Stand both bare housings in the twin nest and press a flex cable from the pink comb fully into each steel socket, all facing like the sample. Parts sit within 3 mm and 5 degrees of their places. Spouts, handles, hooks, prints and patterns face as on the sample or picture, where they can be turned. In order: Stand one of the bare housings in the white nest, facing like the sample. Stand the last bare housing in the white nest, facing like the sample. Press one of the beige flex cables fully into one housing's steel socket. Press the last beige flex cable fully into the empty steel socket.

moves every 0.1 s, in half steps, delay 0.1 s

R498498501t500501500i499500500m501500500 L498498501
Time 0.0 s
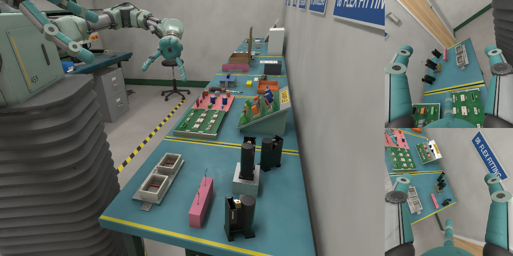C528 R462500349579549536546491412142t500418647i571541647m429541647e413518277 L477542447495535407401513510142t500582647i571459647m429459647e423504541

R507506505501502502500t500509500i492496500m508496500
R521518514503508505500t500512500i490494500m510494500
R542536523505516509500t500511500i491494500m509494500
R564554534507522512500t500508499i491495499m509495499
R578568540510526515500t500506500i491495500m509495500
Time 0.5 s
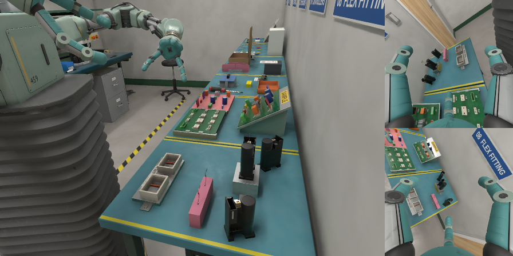C528 R467504351579552533541494409122t500431647i560534647m440534647e416519278 L477542447495535407401513510142t500582647i571459647m429459647e423504541

R585572545511528517500t500505500i491495500m509495500
R587574544512530518500t500506500i490494500m510494500
R588574546512530518500t500507500i490494500m510494500 L496496500
R587576544512530518500t500508500i490494500m510494500e562514553
R587576544509530518500t500508500i490494500m510494500e555500548
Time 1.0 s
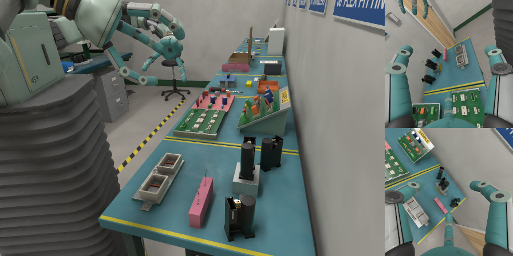C528 R487521360577560521521507402093t500441647i545526647m455526647e432523289 L477542447495535407401513510142t500582647i571459647m429459647e423504541

R589576543509530518500t500508500i490494500m510494500e550484546
R590576545511530517500t500508500i496497500m504497500e552480554
R590576545512530518500t500508500i495497500m505497500e552486554
R589574543511530517500t500511500e552484563
R591576542512530518500t500503500i494497499m506497499e554482566
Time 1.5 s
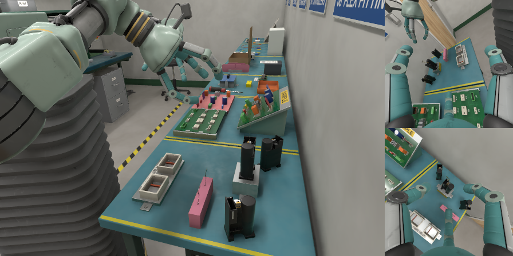C528 R507539370571570509497516401069t500454647i535520647m465520647e444521300 L477542447495535407401513510142t500582647i571459647m429459647e423504541

R591572542511530517500t500512498i483490495m517490495e551478570
R591576542512530518500t500502499i498499499m502499499e552486581
R591572542512530518500t500511498i492496498m508496498e552486588 Le504496498
R591574542512530518500t500499501i509505502m491505502e551496595
R588578541511530517500i507504502m493504502e548506602
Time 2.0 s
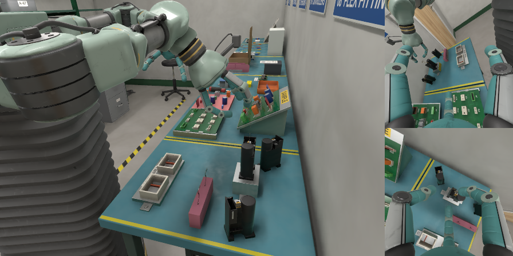C528 R527556379562579499472521407046t500465645i525514645m475514645e455517316 L477542447495535407401513510142t500582647i571459647m429459647e423504541

R583578540512528514500e542520604
R573580536512524514500e535536604
R554576525508518511500e523548585
R530564513506510506500
R511544503
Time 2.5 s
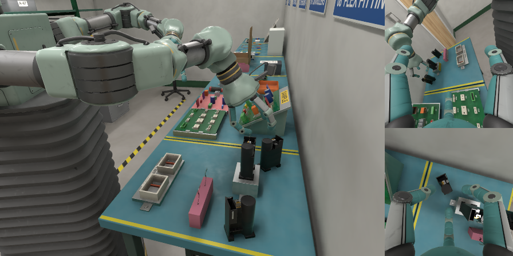C528 R543574387552585495453523415059t500462647i532519647m468519647e463521337 L477542448495535407401513510142t500582647i571459647m429459647e423504541

hold
R499504498502500499500
hold
hold
hold
hold
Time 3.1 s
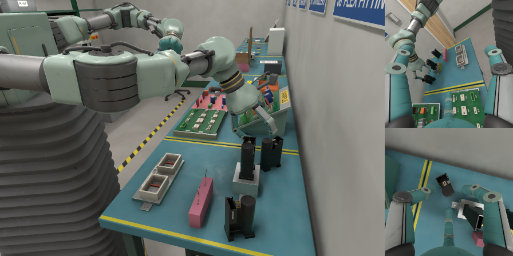C528 R544579387552586495452524416059t500462647i533519647m467519647e464525340 L477542447495535407401513510142t500582647i571459647m429459647e423504541

R496496497
R494494497
hold
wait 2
R505518502
R513540507
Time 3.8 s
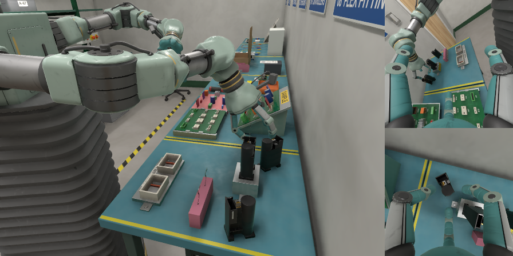C528 R544578387552586495452524416059t500462647i533519647m467519647e464525339 L477542447495535407401513510142t500582647i571459647m429459647e423504541

R522560511500498500500
R527564513
R524556512
R518544508
R508524502
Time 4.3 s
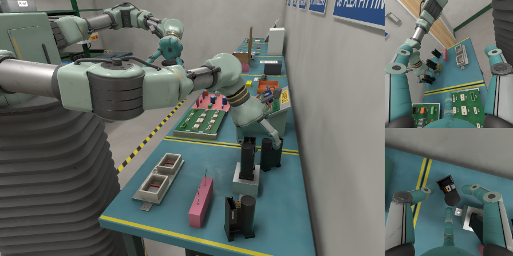C528 R549590389551586495452524415059t500462647i533519647m467519647e464532346 L477542447495535407401513510142t500582647i571459647m429459647e423504541

hold
hold
Rt500504500i496498500m504498500
Rt500505500
Rt500505500i495497500m505497500
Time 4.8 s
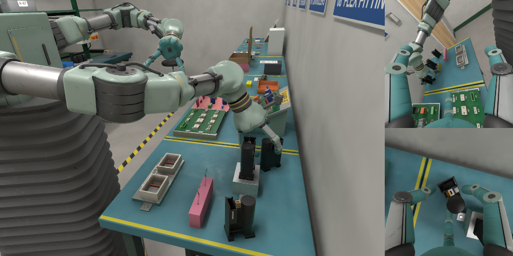C528 R550594390552586495452524415058t500463647i532518647m468518647e464534349 L477542447495535407401513510142t500582647i571459647m429459647e423504541

Rt500505500i496497500m505497500
Rt500505500i496497500m505497500
Rt500505500i495497500m505497500
Rt500505500i499500500m500500499
Rt500505500m500501499
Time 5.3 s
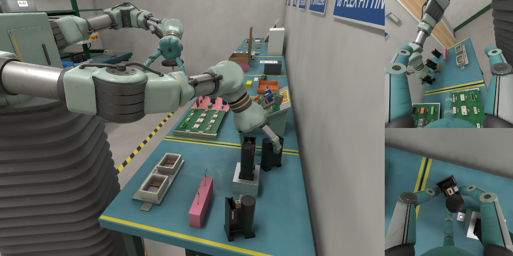C528 R550594390552586495452524415044t500472647i527514647m473515647e464534349 L477542448495535406401513510142t500582647i571459647m429459647e423504541

Rt500505500
Rt500503500
Rt500502499i493496498m505497499
Rt500505497i489493496m509495497
Ri489493496m509495497
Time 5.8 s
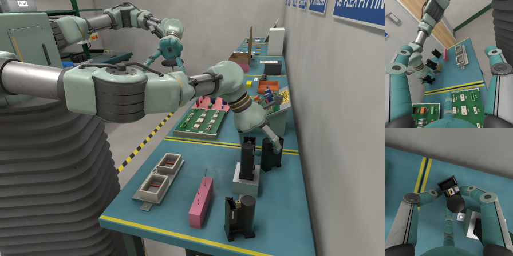C528 R550594390552586495452524415041t500476647i527516647m473515646e464534349 L477542447495535407401513510142t500582647i571459647m429459647e423504541

Rt500504498i492495497m508497498
Rt500503499i493496498m506499499
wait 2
R499474498
R497450499
R488424502500496500500
